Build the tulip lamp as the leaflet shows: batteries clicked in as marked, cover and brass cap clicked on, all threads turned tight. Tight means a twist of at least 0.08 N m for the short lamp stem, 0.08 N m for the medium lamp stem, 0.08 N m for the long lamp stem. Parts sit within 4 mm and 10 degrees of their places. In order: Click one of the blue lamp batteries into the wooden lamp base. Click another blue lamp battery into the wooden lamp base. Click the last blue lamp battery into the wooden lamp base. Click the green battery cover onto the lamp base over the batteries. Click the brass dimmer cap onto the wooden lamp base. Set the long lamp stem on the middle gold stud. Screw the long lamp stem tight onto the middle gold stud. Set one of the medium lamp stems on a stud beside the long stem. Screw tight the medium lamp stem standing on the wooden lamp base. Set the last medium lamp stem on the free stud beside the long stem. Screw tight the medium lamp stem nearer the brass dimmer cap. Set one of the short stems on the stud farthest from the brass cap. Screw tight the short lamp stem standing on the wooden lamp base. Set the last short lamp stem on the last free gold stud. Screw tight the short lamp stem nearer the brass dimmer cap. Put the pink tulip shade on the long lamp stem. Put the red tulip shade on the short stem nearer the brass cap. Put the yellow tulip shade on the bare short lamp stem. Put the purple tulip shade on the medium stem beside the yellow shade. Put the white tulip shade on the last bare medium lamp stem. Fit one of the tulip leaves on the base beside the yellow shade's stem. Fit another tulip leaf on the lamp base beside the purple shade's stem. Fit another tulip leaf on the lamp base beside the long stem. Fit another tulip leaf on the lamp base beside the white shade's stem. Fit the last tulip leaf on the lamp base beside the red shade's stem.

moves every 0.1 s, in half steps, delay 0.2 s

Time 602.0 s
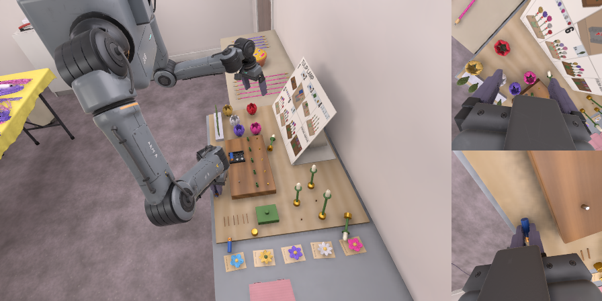C547 R458730408500600501598500479013e447632333 L507683510517599503568490427094e414644504

R499500502
hold
hold
hold
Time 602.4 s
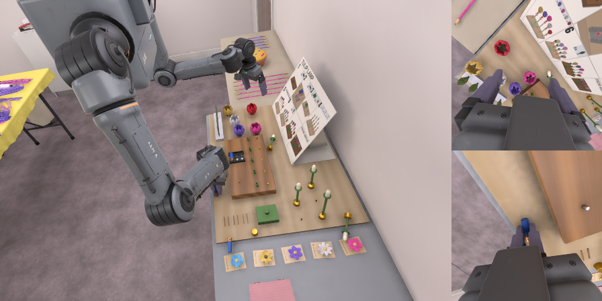C547 R458730408500600501598500479013e447632333 L507683510517599503568490427094e414644504

R502478501
R505454509500498500500e503500500
R523444536500492500500
R546440565500486500500
R558444585497482500500
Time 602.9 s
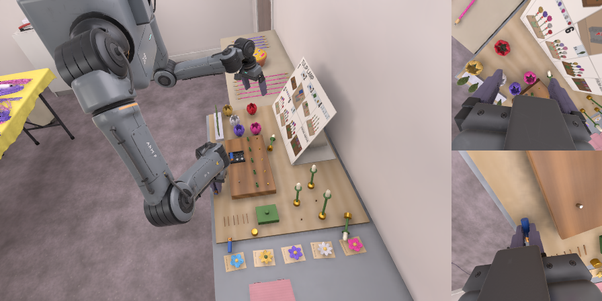C547 R458724410500600501598500481013e448633335 L507683510517599503568490427094e414644504

R563454592497480500500
R567474597498480499500
R565494598500480500500
R560508589500482500500
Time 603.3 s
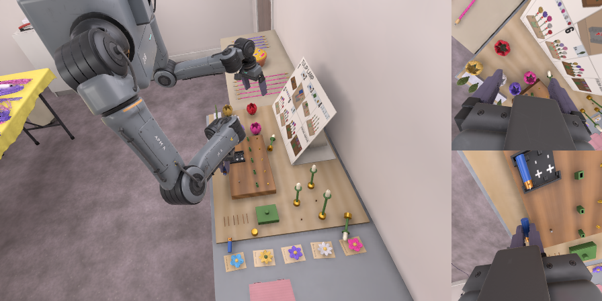C547 R471713429500600501600500494013e456637358 L507683510517599503568490427094e414644504

R549516573500484500500
R531522544
R514524518501496498500
R503518502
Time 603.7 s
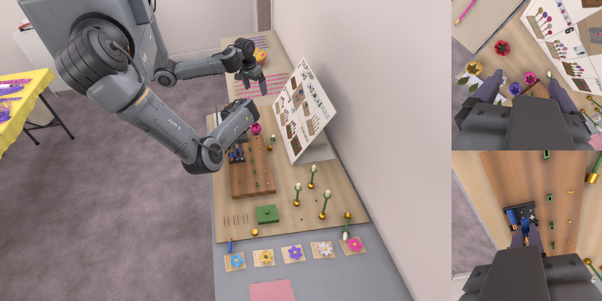C547 R482714445499600500600501507013e464634373 L507683510517599503568490427094e414644504

hold
hold
hold
R498510499
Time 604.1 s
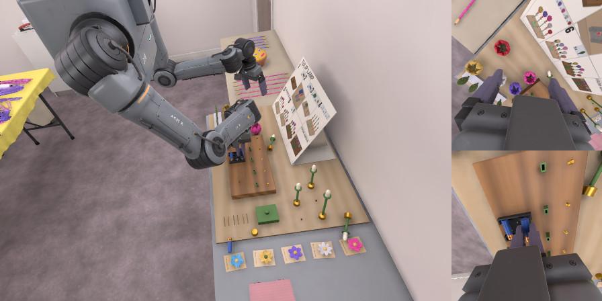C547 R484718448500600500600500508013e465633375 L507683510517599503568490427094e414644504

R498518499
R500520500
R500518500
R499518502
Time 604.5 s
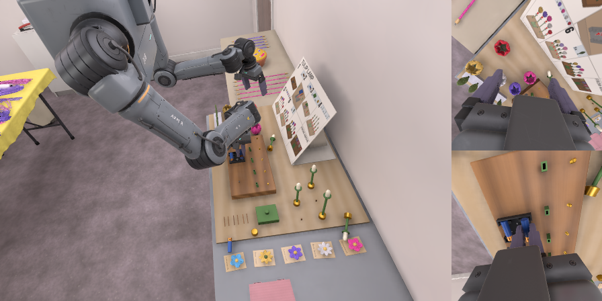C547 R484720448500600500600500508013e465633375 L507683510517599503568490427094e414644504

R499522502
R499524502
R499526502
hold
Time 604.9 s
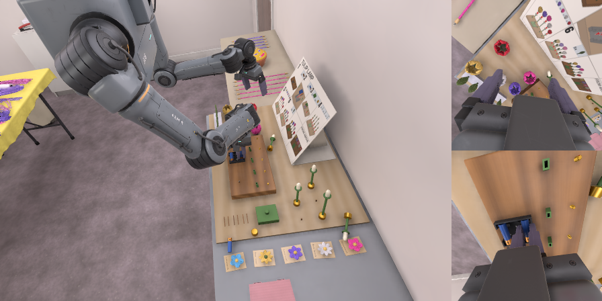C547 R484723448500600500600500509013e465633375 L507683510517599503568490427094e414644504

hold
R498514499
R500506500
R500500500
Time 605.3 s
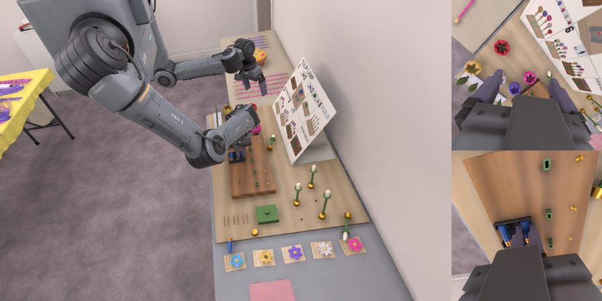C547 R484723448500600500600500509013e465633376 L507683510517599503568490427094e413644504

R500496500
hold
hold
hold
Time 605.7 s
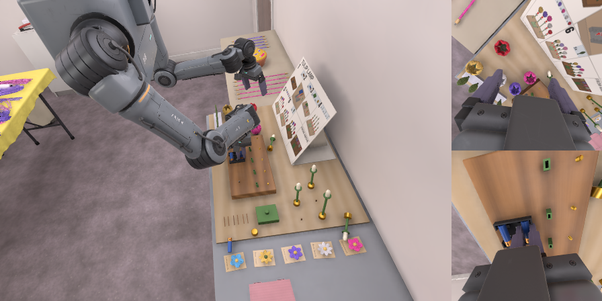C547 R484723448500600500600500509013e465633375 L507683510517599503568490427094e414644504

R500496500500500500511
hold
hold
hold
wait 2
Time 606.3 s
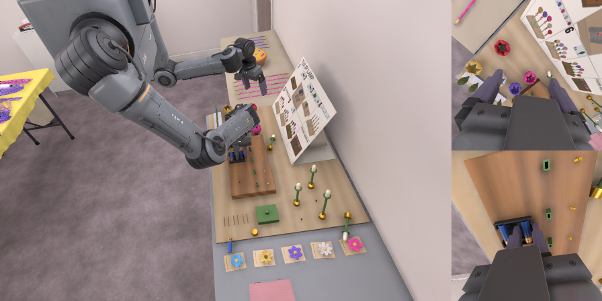C547 R484723448500600500600500509024e465633375 L507683510517599503568490427094e414644504

R498494499
R500480500
R500466500
R500456500
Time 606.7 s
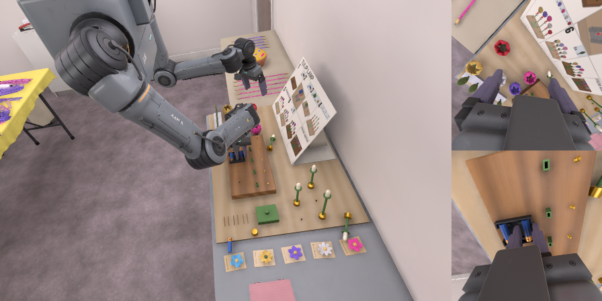C547 R484722448500600500600500509024e465633375 L507683510517599503568490427094e414644504

R500460500
R500472500
R500484500
hold
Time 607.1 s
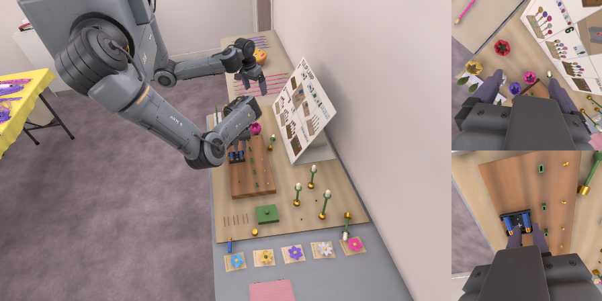C547 R484712448500600500600500509024e465633375 L507683510517599503568490427094e414644504

hold
hold
R499494502e506490502 L500496500
R499482502e506478502 L500482500e499480502
R502466501e502466501 L500466500e500466503
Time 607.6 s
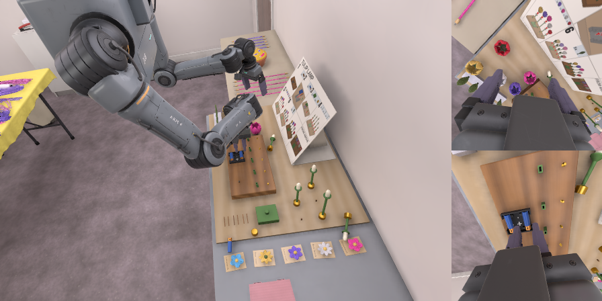C547 R484712448500600500600500509024e465633375 L507683510517599503568490427094e414643504

R501456498e502460501 L500456500e499458504
R500456500e502458501 L500456500e499458502
R500466500e500460500 L500466500e499460494
R500480500e500474500 L500480500e499474494
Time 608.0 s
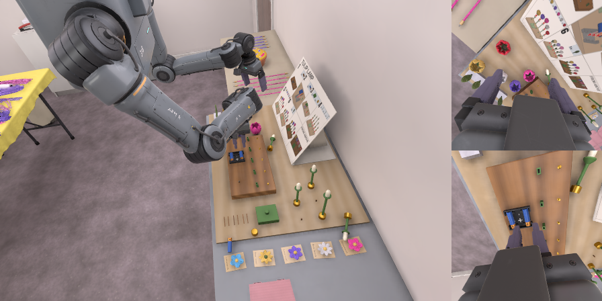C547 R484705448500600500600500509024e465627375 L507676510517599503568490427094e414637505

hold
hold
hold
hold
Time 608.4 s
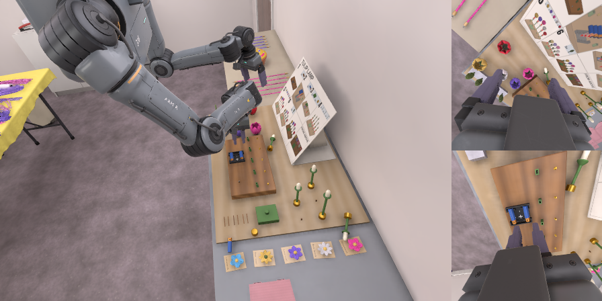C547 R484700448500600500600500509024e465621375 L507671510517599503568490427094e414632504

hold
R500500500 B502505500
B507517500
B513531500
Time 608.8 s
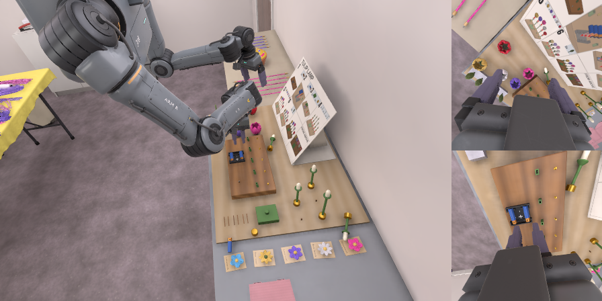C547 R484700448500600500600500509024e465621375 L507671510517599503568490427094e414632504

B517540500
B518541500
B514534500
B508520500
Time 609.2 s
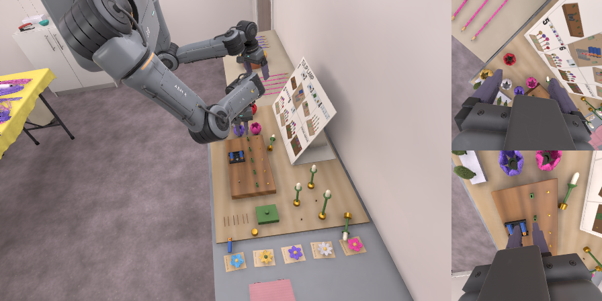C547 R490700465500600500600500509024e471621392 L513671528517599503568490427094e419632521

hold
hold
hold
hold
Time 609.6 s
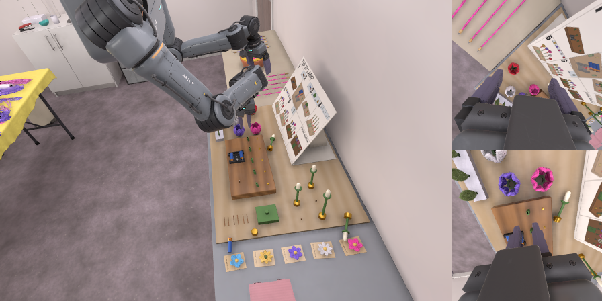C547 R491700470500600500600500509024e473621398 L514671532517599502568490427094e421632526

hold
hold
R496502482499514502510
R492504461499530502500
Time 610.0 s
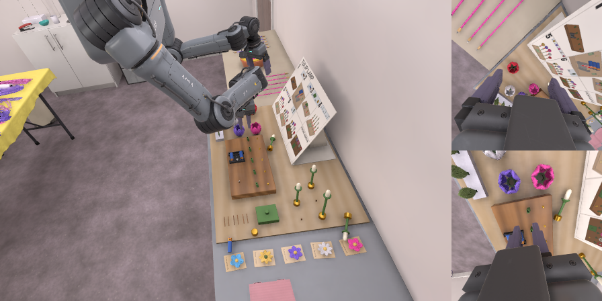C547 R491700470500600500600500509024e472621397 L514671532517599503568490427094e421632526

R486508433499548504500
R483512414501566506500
R481514397498578506500
R479514390497584508500
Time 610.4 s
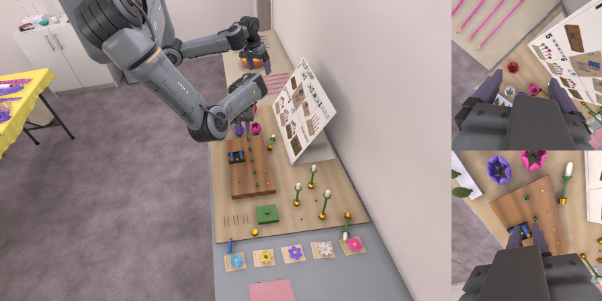C547 R489701456497600500596503473034e465625386 L514671532517599503568490427094e421632526

R477514389498584509500
R478514387497586508500
R478514387497586508500
R479514390498586509500
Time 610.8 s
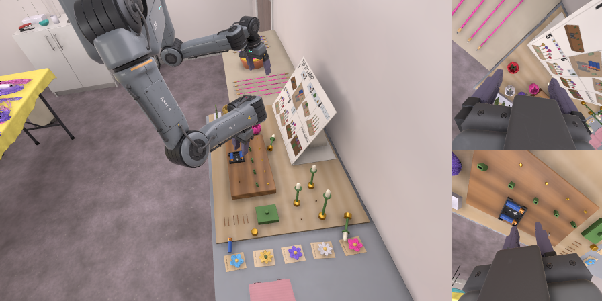C547 R484704432492600502559507420034e450626368 L514671532517599503568490427094e421632526

R479514390498586509500
R480514391498584509500
R480514391498584509500
R479514390497584510500
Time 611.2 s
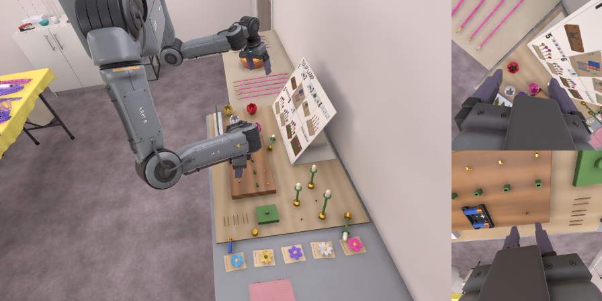C547 R480707410488599507504507400034e438624355 L514671532517599503568490427094e421632526

R479514390499584512500
R481514390499584512500
R481514390499584512500
R482514393499584512500
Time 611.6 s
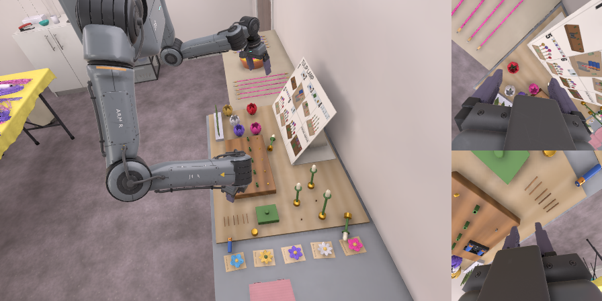C547 R475711382486598515435503424034e422615342 L514671532517599503568490427094e421632526

R482514395499582512500
R483512398501580511500
R486512411501570511500
R488512430501554508500
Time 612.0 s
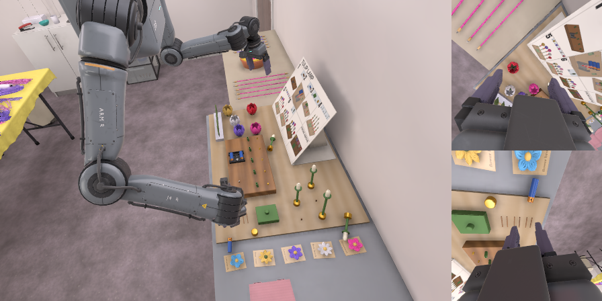C547 R471713361489597522405496470034e415612339 L514671532517599503568490427094e421632526

R494516462499532504500
R494520488499514502500
R500514500
R500506500
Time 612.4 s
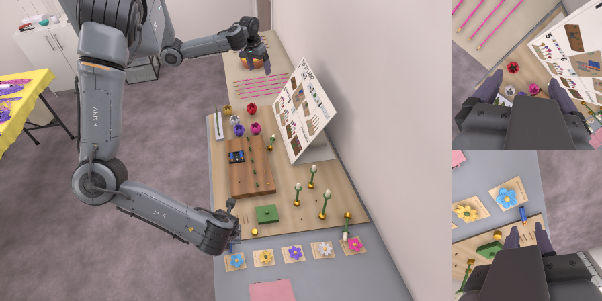C547 R469717348492596527401490505034e412611339 L514671532517599503568490427094e421632526

hold
hold
hold
hold
hold
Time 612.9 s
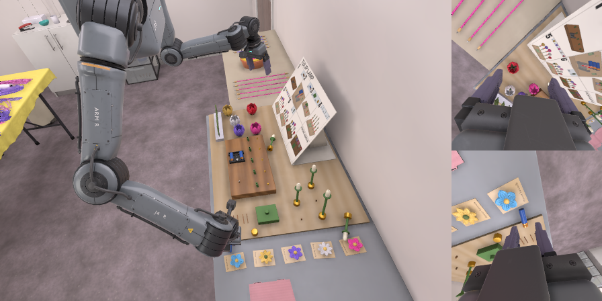C547 R469718348492596527401490506034e413612339 L514671532517599503568490427094e421632526

R503500500
hold
R501498498
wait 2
R502508504484498495500
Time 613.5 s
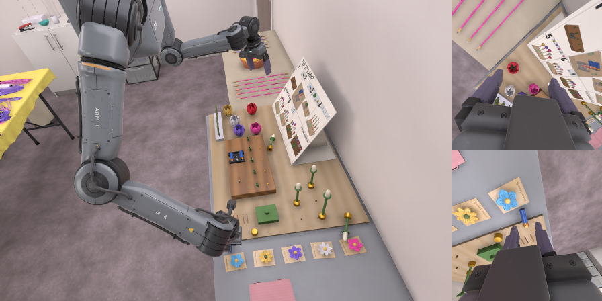C547 R469718348492596526401490506034e413612339 L514671532517599503568490427094e421632526

R504516508470496490500
R500528513471496488500
R501538508476498489500
R502538504486498495500
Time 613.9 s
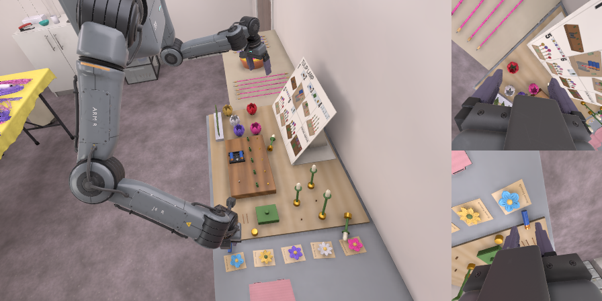C547 R470720349497599513400496505034e407612342 L514671532517599503568490427094e421632526

R500534503
R501528498498500499500
R499520502498500499466
R499510502
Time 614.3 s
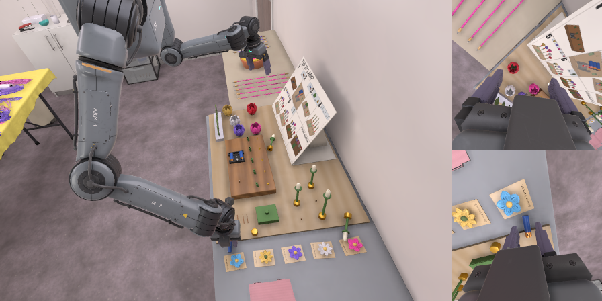C547 R470728350500600504400500503034e407614344 L514671532517599503568490427094e421632526

hold
hold
hold
hold
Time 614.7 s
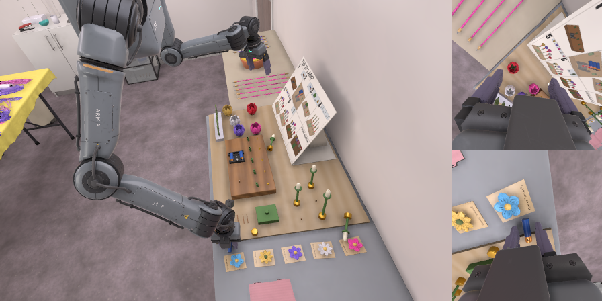C547 R470730350500600504400500503020e408615345 L514671532517599503568490427094e421632526

hold
hold
R500480503
R503462510500494500500
R502462537500464500500e500482477
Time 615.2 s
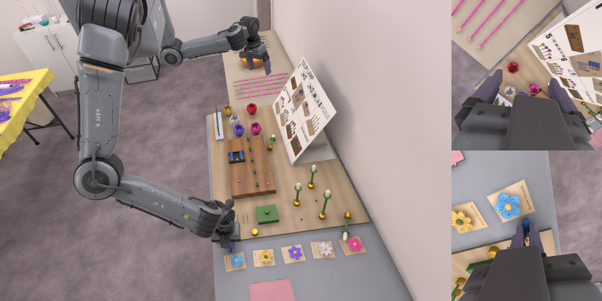C547 R470730350500600504400500504013e407614345 L514671532517599503568490427094e421632526

R507470569500432500500
R509476590500412500500
R509480600501404498500
R507482599500402497500
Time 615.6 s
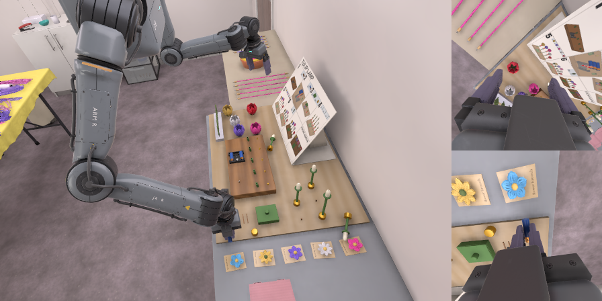C547 R470723358500600503403500476013e407611341 L514671532517599503568490427094e421632526

R509482600498402499500
R510482601500402500500
R510482601501402498500e563518510
R510486599501402498500e567522518
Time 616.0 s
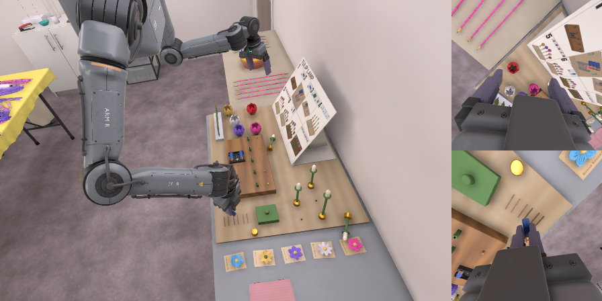C547 R472718380499600502445501416013e416612339 L514671532517599503568490427094e421632526

R510490599500402500500e567526531
R509494603500402500500
R509496603500402500500
R509498603500402500500
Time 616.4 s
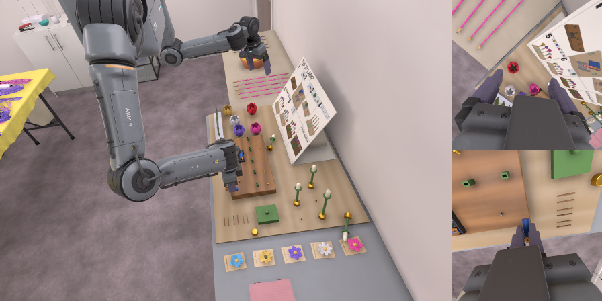C547 R475715406499600501528501404013e434618346 L514671532517599503568490427094e421632526

R512500603501402498500
R510500601501404498500
R510500599500406500500
R510500586500418500500
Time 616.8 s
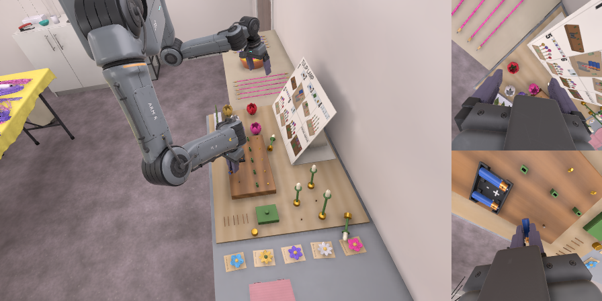C547 R477715429500600501587501450013e450623360 L514671532517599503568490427094e421632526

R507502569500434500500
R502512540500460500500
R501518516500484500500
R500512503
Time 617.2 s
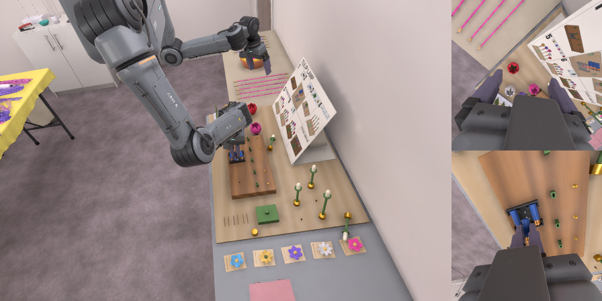C547 R479715445500600500600500502013e460624372 L514671532517599503568490427094e421632526

hold
hold
R498500499500500500500
R498502499504500501500
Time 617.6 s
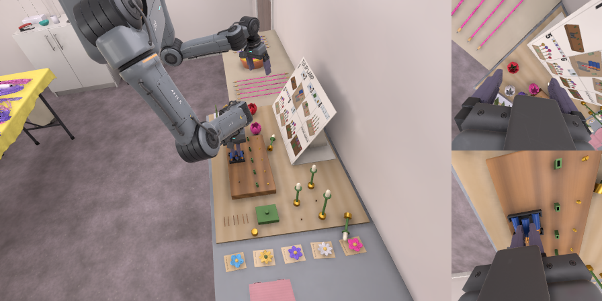C547 R479717447500600500600500509013e462624374 L514671532517599503568490427094e421632526

R499504504522498501500
R498506506538496504500
R500510500530498503500
R500512500514500501510
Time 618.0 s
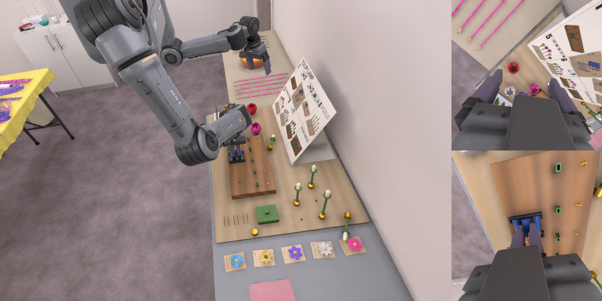C547 R479718448499599511600500510013e462623370 L514671532517599503568490427094e421632526

R502508504506500499507
Re507496498
hold
R499502502
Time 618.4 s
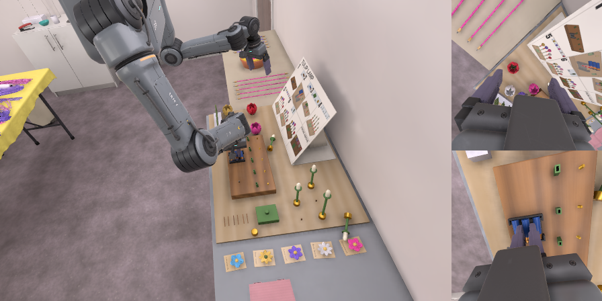C547 R479720448498598521599500511018e461621364 L514671532517599503568490427094e421632526

R498492503
R498482506500500500480
R501484506
hold
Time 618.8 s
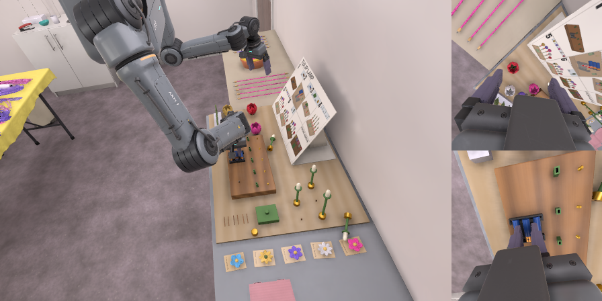C547 R479718449498598521599500511006e462621364 L514671532517599503568490427094e421632526

hold
R498502499
R500508500
R500516500
R500520500
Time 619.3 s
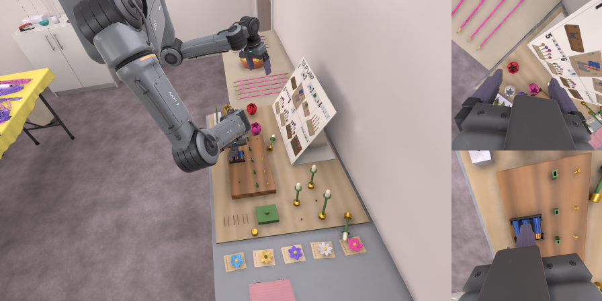C547 R479717449498598521599500511000e462621364 L514671532517599503568490427094e421632526

R499522502
R499524502
R498530499
R498530499
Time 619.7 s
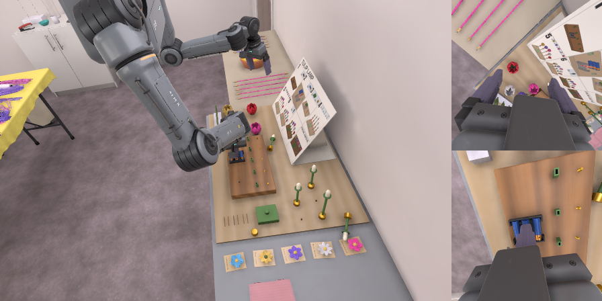C547 R479719449498598521599500511000e462621365 L514671532517599503568490427094e421632526

hold
hold
R498504496
R501484488500504500500
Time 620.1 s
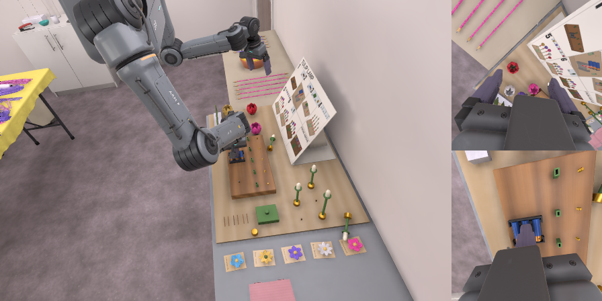C547 R479720449498598521599500511000e462621365 L514671532517599503568490428094e421632526

R514472455498526503500
R531470420494552505540
R539476397491566505540
R543482389491572505540
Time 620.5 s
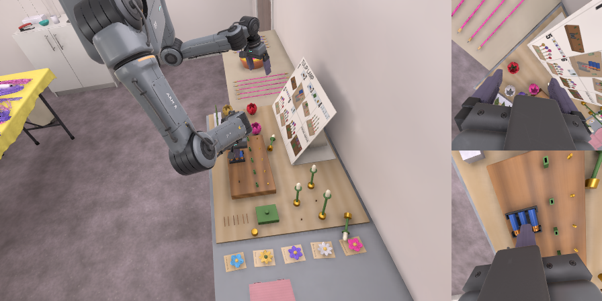C547 R482715439500598518599502490000e459619357 L514671532517599503568490427094e421632526

R544486387492572507540e476474443
R542488386492572507540e481474450
R544490385491574505536e480476457
R541494385491572505500
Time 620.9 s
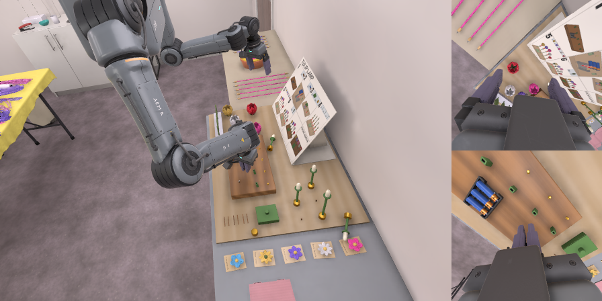C547 R491712417503599512583504445015e454616347 L514671532517599503568490427094e421632526

R542498386492572507500
R541500391492572507500
R535502403494562505500
R528504421495550504500
